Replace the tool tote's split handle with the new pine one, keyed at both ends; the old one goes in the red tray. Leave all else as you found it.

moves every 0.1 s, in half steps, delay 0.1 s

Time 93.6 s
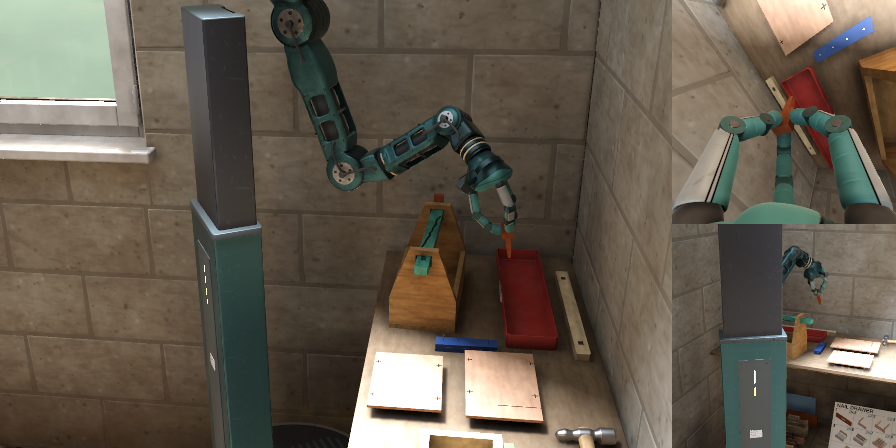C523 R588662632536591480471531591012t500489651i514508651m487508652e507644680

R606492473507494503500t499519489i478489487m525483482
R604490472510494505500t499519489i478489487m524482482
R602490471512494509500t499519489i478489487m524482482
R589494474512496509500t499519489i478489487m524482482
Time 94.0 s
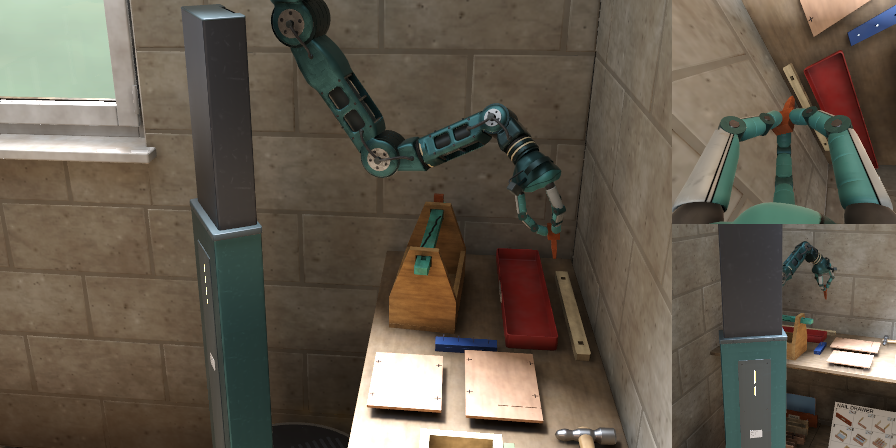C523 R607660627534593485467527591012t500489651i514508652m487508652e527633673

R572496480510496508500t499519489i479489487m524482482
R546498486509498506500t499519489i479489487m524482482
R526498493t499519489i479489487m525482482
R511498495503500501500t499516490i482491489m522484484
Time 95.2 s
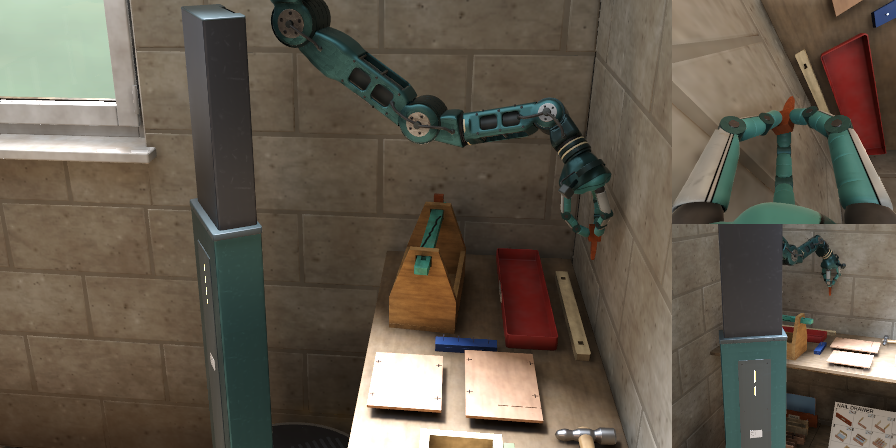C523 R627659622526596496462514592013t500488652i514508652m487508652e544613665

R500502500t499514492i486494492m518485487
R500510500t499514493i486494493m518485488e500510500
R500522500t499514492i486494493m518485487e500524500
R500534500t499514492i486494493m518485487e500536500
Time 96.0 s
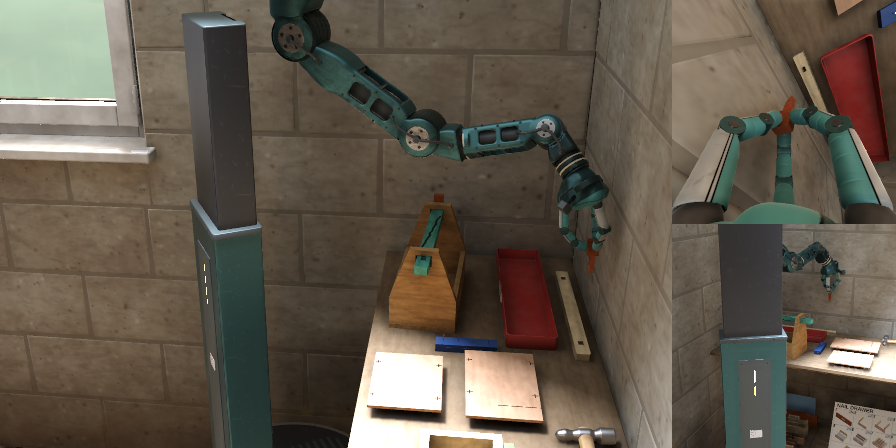C523 R627669622526596496462514592013t500488652i515508652m487508652e544622665

R500544500t499514492i487494493m518485487e500544500
R500544500t499514492i487494493m518485487e500544500
R500544500t499514492i487494493m518485487e500544500
R500542500t499514492i487494493m518485487e500544500
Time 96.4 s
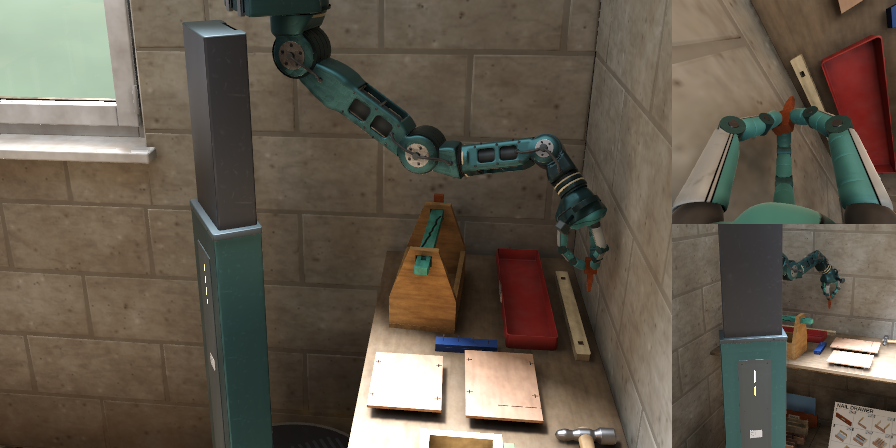C523 R627679622527596496462514592013t500488651i515508652m487508652e544631665

R498542501t499514492i487494493m518484487e500544500
R498542501t499514492i487494493m518484487e500544500
R500542500t499514492i487494493m518484487e500544500
R500544500t499514492i487494493m518484487e500544500
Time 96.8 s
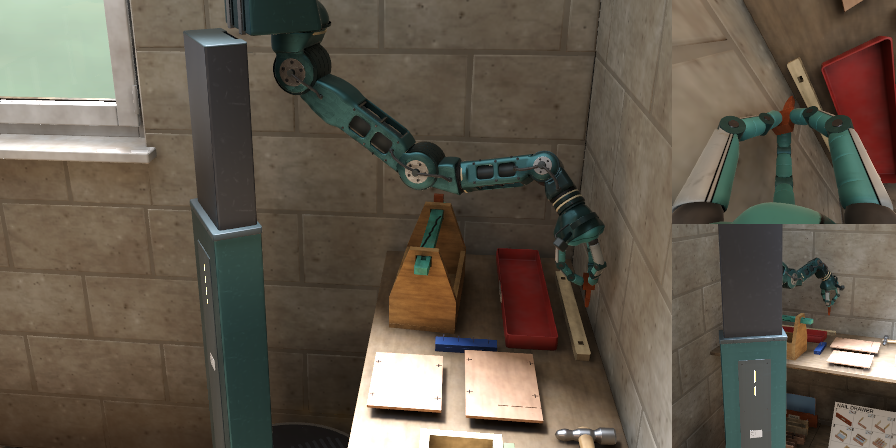C523 R627688622526596496463514592013t500488651i515508652m487508652e544640665

R500542500t499514493i487494494m518484487e500544500
R500542500t499514493i487494494m518484487e500544500
R500544500t499514493i487494494m518484487e500544500
R500544500t499514492i487494493m518484487e500544500
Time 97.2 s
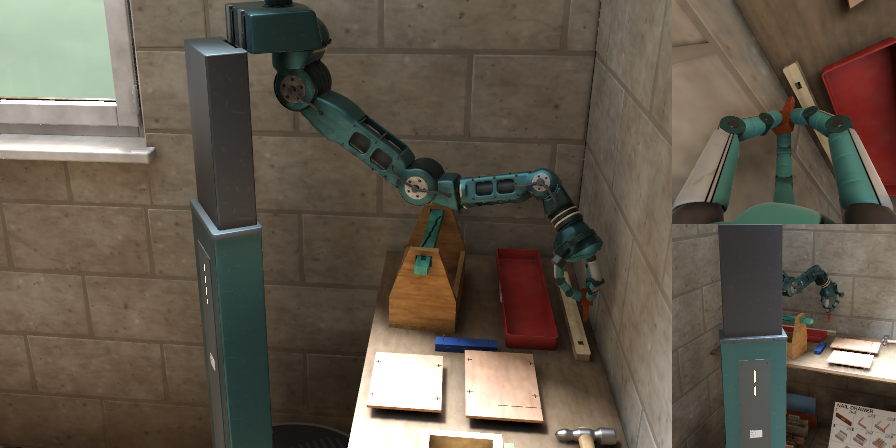C523 R627697622526596496462514592013t500488652i515508652m487508652e544650665

R500540500t499514492i487494493m518484487e500544500
R500530500t499514492i487494493m518484487e500544500
R500518500t499514493i487494494m518484487e500530500
Rt499514493i487494494m518484487
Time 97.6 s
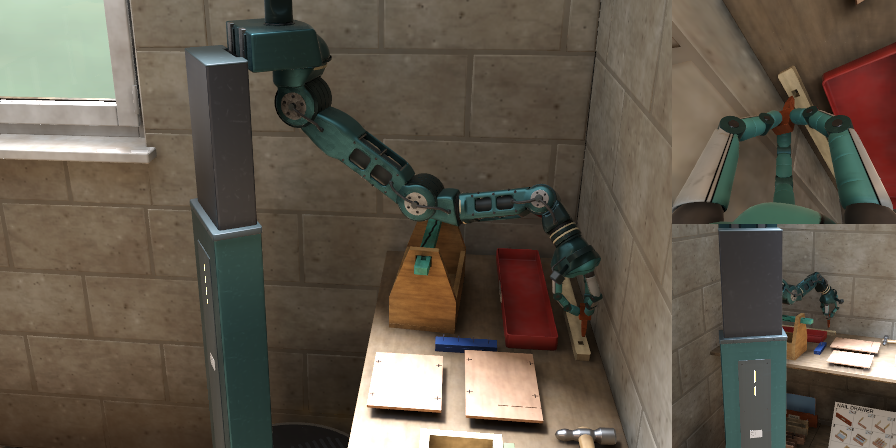C523 R627705622526596496462514592013t500488652i515508652m487508652e544659665

Rt499514492i487494493m518484486
Rt499514492i487494493m518484487
Rt499514492i487494493m518484487
Rt499514492i487494493m518484487
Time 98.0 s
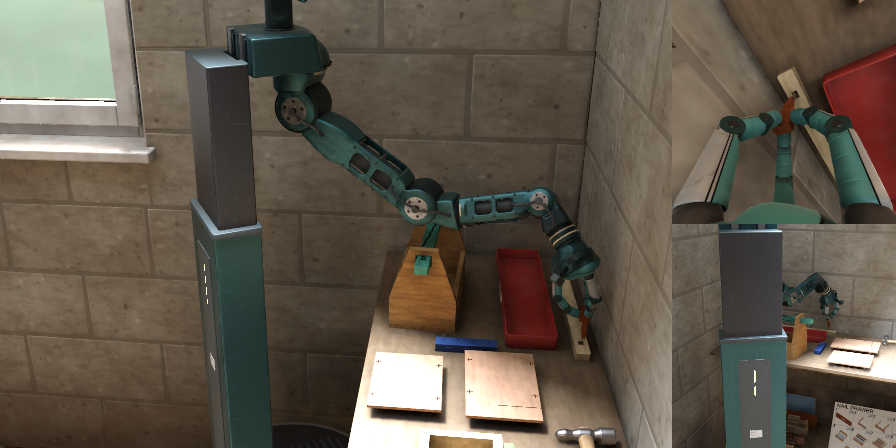C523 R627706622527596496462514592013t500488652i515508652m487508652e544660665

R500502500t499514492i487494493m518484487
R498508501501502502500t499514493i487494494m518484487
R498512504502504503500t499514493i488494494m518484487
R499514503t499514493i488494494m518484487
R499516503501502502500t499514492i487494494m518484487
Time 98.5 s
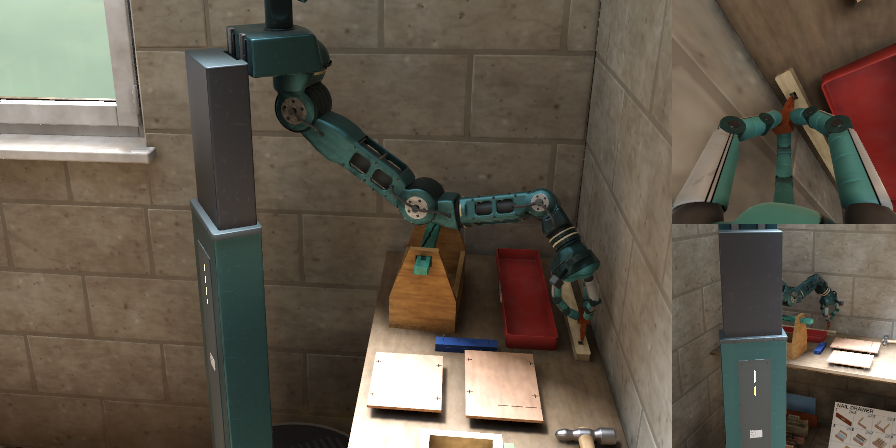C523 R627707622525597496464513592013t500488652i515508652m487508652e545660665

R500514500t499514492i488494494m518484487
R500512500t499514492i488494494m518484487
R500508500t499514492i487494493m518483487
Rt499514492i488494493m518483487
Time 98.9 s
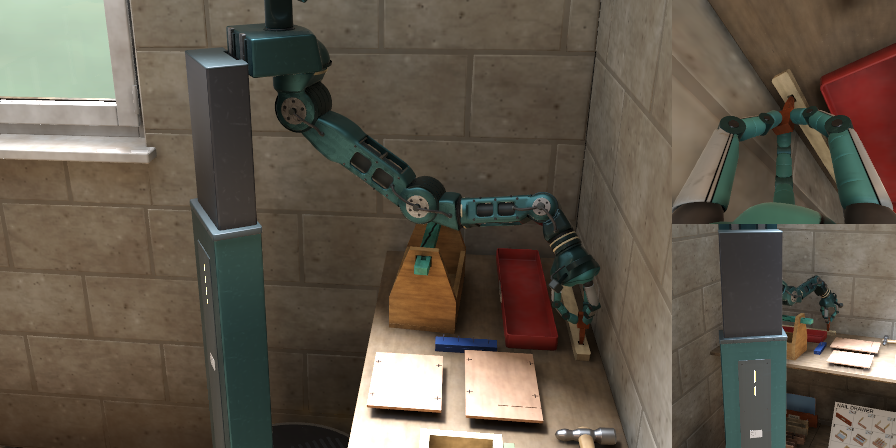C523 R627710622525597496464513593013t500488652i515509652m487508652e545659665

Rt499514492i488494493m518483486
Rt499514492i488494494m518483487
Rt499514492i488494494m518483487
Rt498514492i488494494m518483487
R500502500t498514492i488494494m518483487
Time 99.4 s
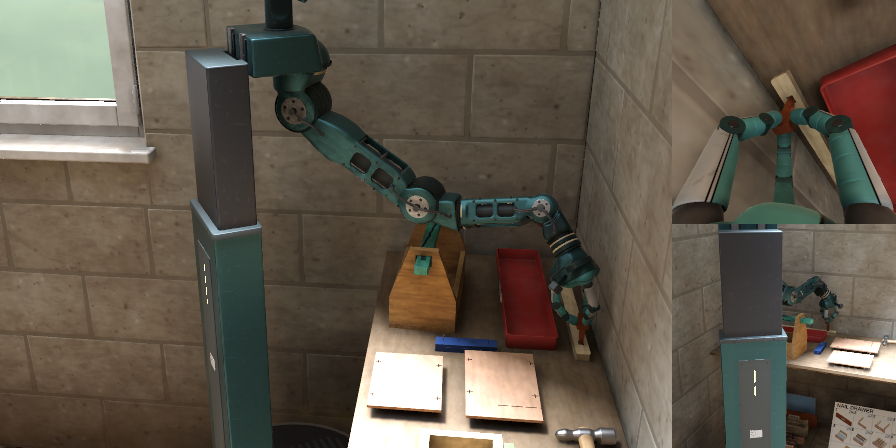C523 R627711622525597496464513593013t500488651i515509652m487508652e545659665

R500508500t498514492i488494494m518483487
R499514498499498503500t498514492i488494494m518483487
R498514497t498514492i488494494m518483486
R497510490500498500500t498514492i488494494m518483486
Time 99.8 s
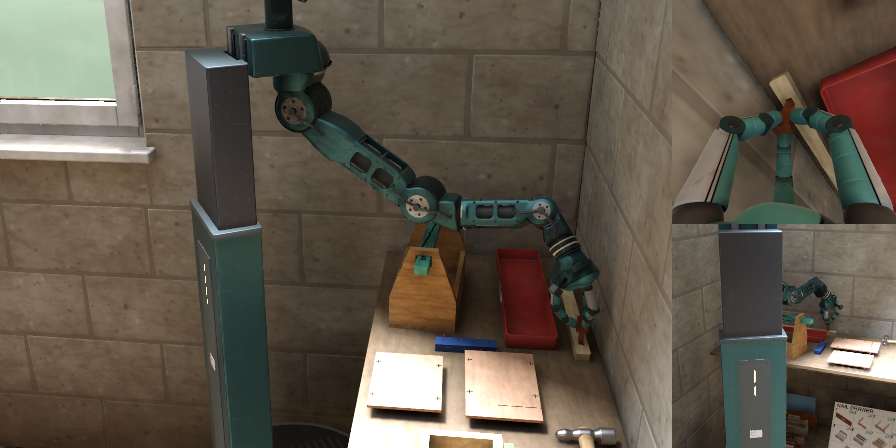C523 R627713622524597496463512592013t500488651i515509652m487508652e545659665

R490506476500500500500t498514492i488494494m518483486
R483502461500504500500t498514492i488494494m518483487
R480500451500506500500t498516491i485493492m520482485
R479500450500506500500t498515492i488494494m518483487
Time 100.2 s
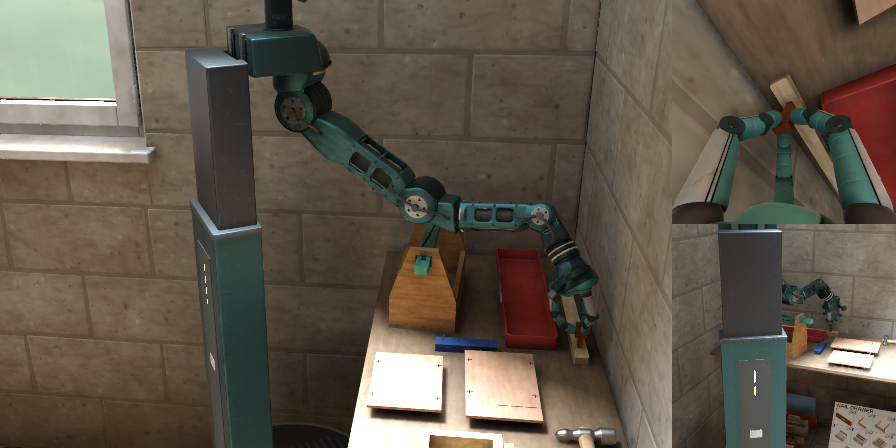C523 R624713616524597496465512593013t500488651i515508652m487508652e544659662

R481500449t498515492i488494494m518483487
R481500449500504500500t498515492i488494494m518483487
R479500450500504500500t498515492i488494494m518483487
R478500448498506501500t498515492i488494494m518483487
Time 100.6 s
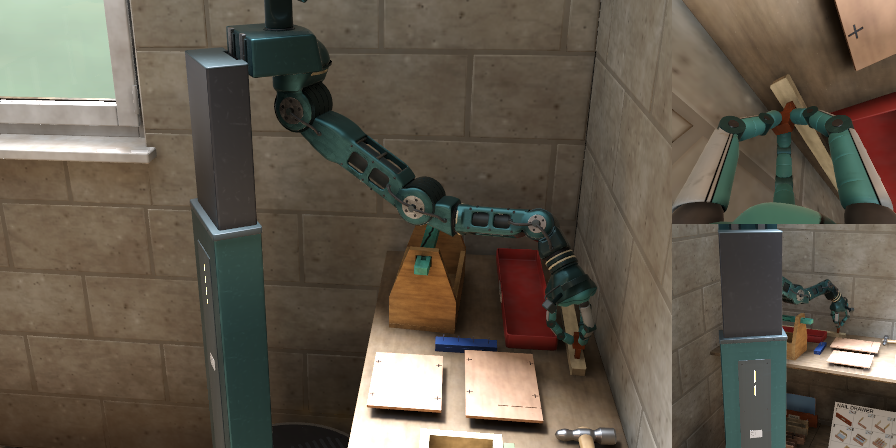C523 R620714606524597496468512594013t500488652i515508652m487508652e543657657

R479500450t498515492i489494494m517483487
R481500449498504501500t498515492m517483487
R481500449499504498500t498515492m517483487
R479500450499504498500t498515492i489494494m517483487
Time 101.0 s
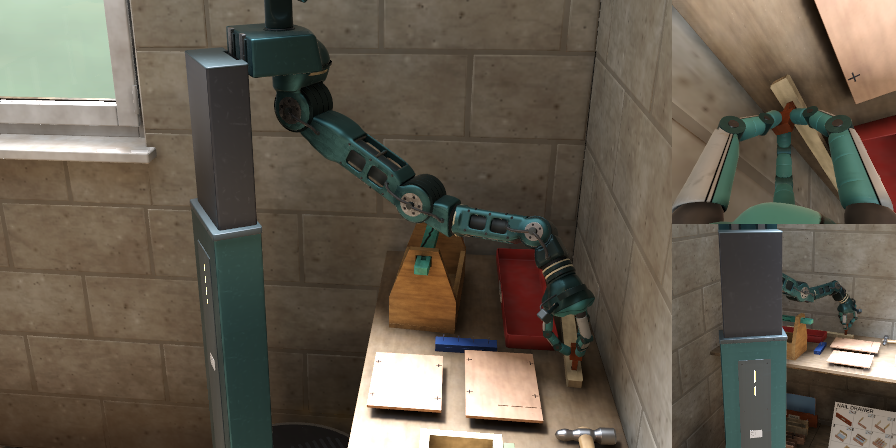C523 R616714595523597494470512595013t500488652i515509652m487508652e542653651

R478500452499504498500t498515491m517483487
R480500459496504498500t498515491m517483487
R486500469t498515491m517483487
R491500482t499511495i492496497m513489492
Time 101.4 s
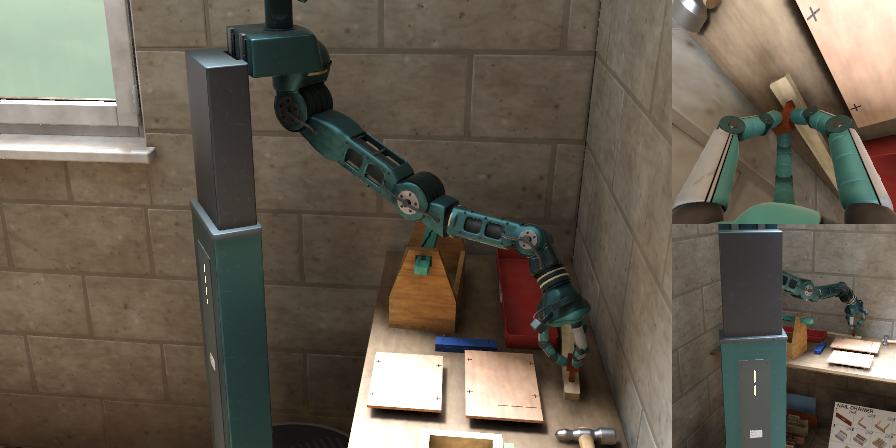C523 R612714586525597493473514595013t500488651i515508652m487508652e541650646

R495500491499500498500t500503499i498499499m504496498
Rt500499500i501500500m499500500
Rt500499500i501501500
Rt500498500i502501500m499501500
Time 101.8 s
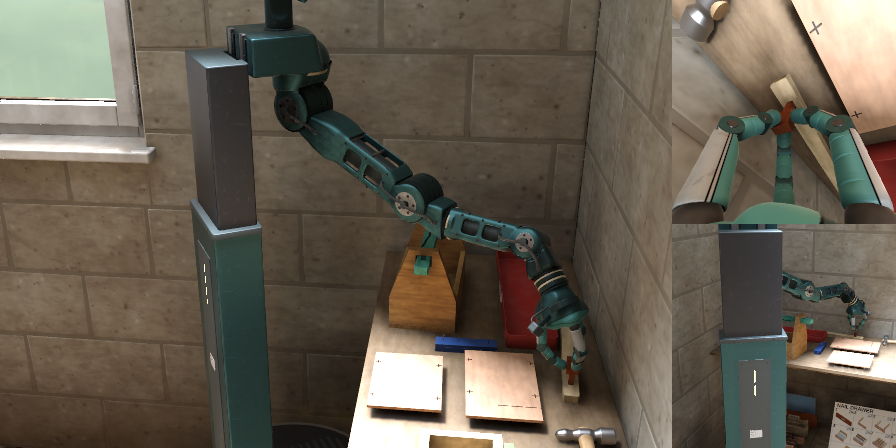C523 R611713584525596492474515595017t500486652i516509652m485509653e540651645

Ri502501500m499501500
Rt500494500i504502500m496502500
Rt500493500
Ri501501500
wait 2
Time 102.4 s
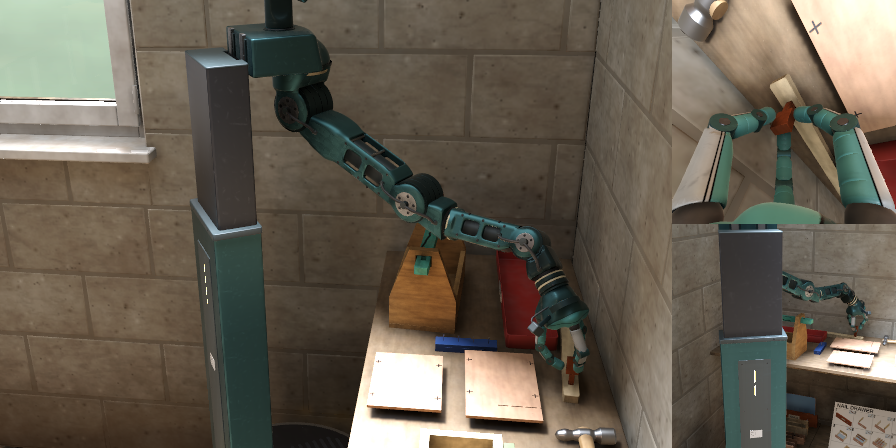C523 R611714584525596492473515595027t500479652i519511652m481511653e540651645

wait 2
R500492500e502488499
R500482500e502478499
R500470500e502466499
R498462501e500460500
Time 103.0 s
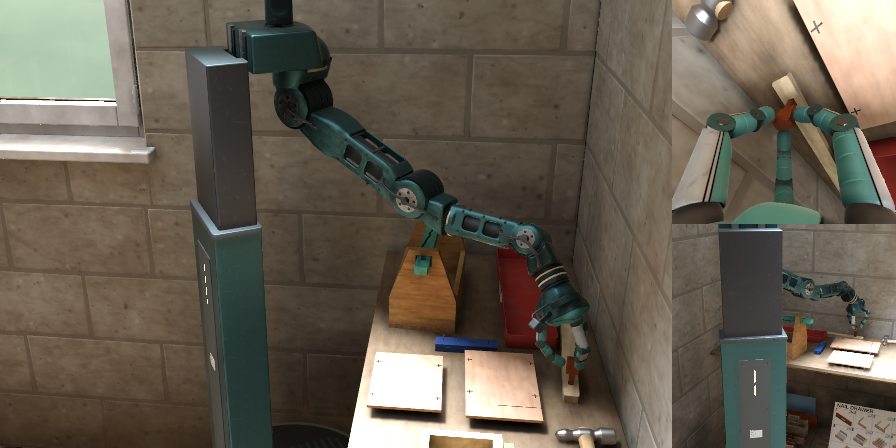C523 R611711584525596492473515595027t500478652i519511652m481511653e540648645

R500450500e500454500
R500442500e498458501
R498444501e498460501
R498450501e500458500
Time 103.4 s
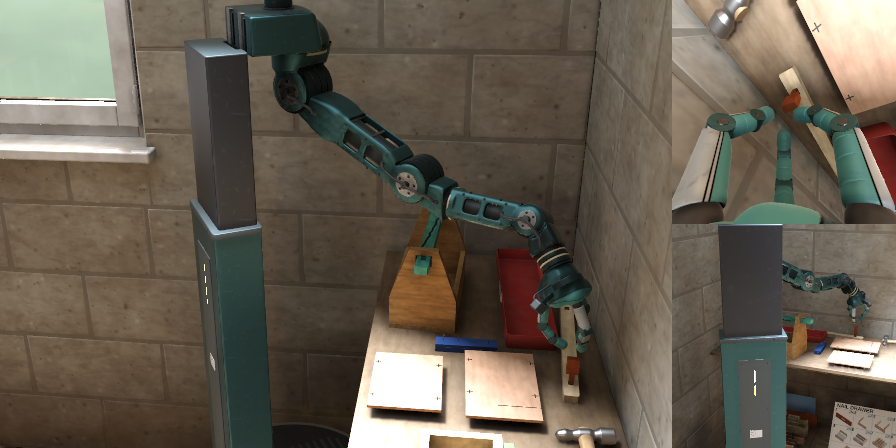C523 R611700584525596492473515595027t500478652i519511652m481511653e540640645

R500456500e500452500
R500456500e502454499
R500454500e500454500
R500456500e500454500
